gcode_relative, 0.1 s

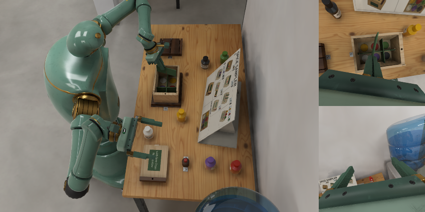R 377 -484 1335, 96 -22 -17, -24 -97 -9, 110. L 409 124 1003, 33 -17 -93, -44 -90 1, 2. Base. Camera 441 -973 2264, -4 56 -83, 100 -5 -8

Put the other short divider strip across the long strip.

T2 G91 G1 X-0.5 Y0.2 Z-6.3 A0.3 B0.1 C0.5 S0.0
